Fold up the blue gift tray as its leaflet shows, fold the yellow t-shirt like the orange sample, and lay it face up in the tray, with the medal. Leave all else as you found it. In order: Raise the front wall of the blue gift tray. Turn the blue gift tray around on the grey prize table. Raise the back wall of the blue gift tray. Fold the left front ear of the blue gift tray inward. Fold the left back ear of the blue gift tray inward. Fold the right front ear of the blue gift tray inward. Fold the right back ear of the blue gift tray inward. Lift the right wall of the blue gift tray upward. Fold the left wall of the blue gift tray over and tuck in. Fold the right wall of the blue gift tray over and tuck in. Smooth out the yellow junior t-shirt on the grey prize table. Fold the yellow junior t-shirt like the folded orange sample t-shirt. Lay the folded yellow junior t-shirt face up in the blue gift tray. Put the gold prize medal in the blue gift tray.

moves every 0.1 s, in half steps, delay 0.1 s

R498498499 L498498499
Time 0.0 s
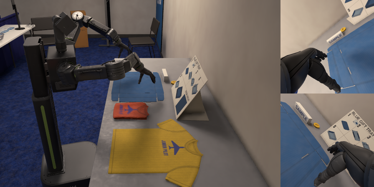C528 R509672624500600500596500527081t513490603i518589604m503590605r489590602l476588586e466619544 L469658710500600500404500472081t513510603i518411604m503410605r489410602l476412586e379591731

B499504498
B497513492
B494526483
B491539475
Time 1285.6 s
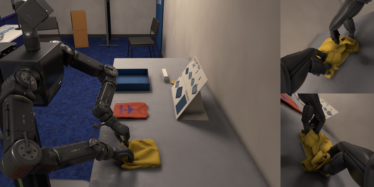C528 R482696462530594516583466545023t513520605i517556606m503554606r489555602l477556592e407630392 L478695489516598493411517542000t518455601i524450605m504470601r490462602l477460592e452640577

Rt500506499i500492499m500494499r500494500l500495500
Rt500505500i500493500m500494500r500494500l500495500
Rt500504500i500494500m500495500r500494500l500495500
Rt500505500i500493499m500495500r500494499l500495500
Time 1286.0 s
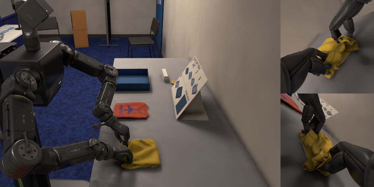C528 R482696462530594516583466545009t513526604i518548606m503547605r489547603l477550592e407630392 L478695489516598493411517542000t518455601i524450605m504470601r490462602l477460592e452640577

Rt500506500i500492498m500494500r500493499l500495500
Rt499507500i500492498m500494500l500495500
Rt500507498i500495498m501496498l500494500
Rt502524491i498486494m501492496
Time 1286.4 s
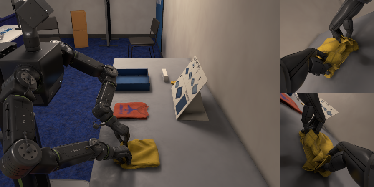C528 R482696462530594516583466545004t513526606i518543606m503543607r489539602l477543592e407630392 L478695489516598493411517542000t518455601i524450605m504470601r490462602l477460592e452640577

Rt504537481i497479489m502488493
Rt505542475i496475486m502486492
hold
R499502502m503487493
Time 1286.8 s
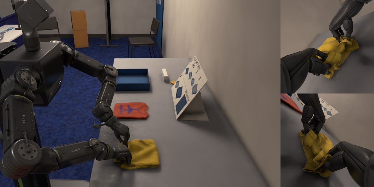C528 R482696462530594516583466545002t513529605i518543606m501542606r489539602l477540592e407630392 L478695489516598493411517542000t518455601i524450605m504470601r490462602l477460592e452640577

hold
R499504502
Rm501486492
hold
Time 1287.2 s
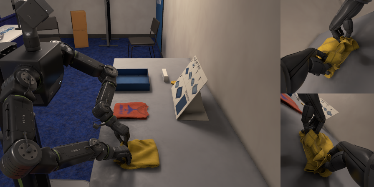C528 R482696462530594516583466545002t513529605i518543606m504543607r489539602l477539592e407630392 L478695489516598493411517542000t518455601i524450605m504470601r490462602l477460592e452640577

R499504502
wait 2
R497504500
R497506500
hold
R499506502
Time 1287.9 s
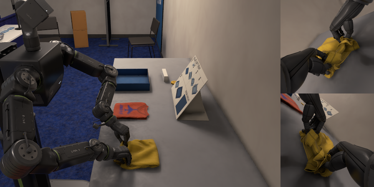C528 R482697462530594516582466545002t513529605i518543606m504543607r489539602l477539592e407630392 L478695489516598493411517542000t518455601i524450605m504470601r490462602l477460592e452640577

hold
R499506502
R498506499
R498508499
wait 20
R500498500 L502492501
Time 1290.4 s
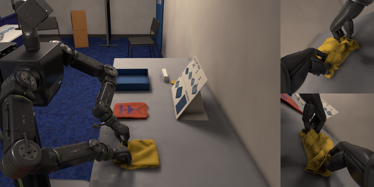C528 R482697462530594516582466545002t514529605i518543606m504543606r489539602l477539592e407630392 L478695489516598493411517542000t518455601i524450605m504470601r490462602l477460592e452640577

R500488500500502503500 L503484503
R503480500499502504500 L504478501498500499500
R502476501 L504476501
R502472501497500503500 L503476503498500496500
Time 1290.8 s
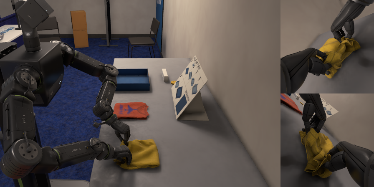C528 R483695461529595515583467544001t513529605i518543606m504543606r489539602l477539592e407629392 L479692489516598492411518542000t518455601i524450605m504470601r490462602l477460592e452639577

R500472503497500503500 L503476503
R502472501499500504500 L503478503
R502472501499500504500 L503478503498500499500
R502472501 L503478503
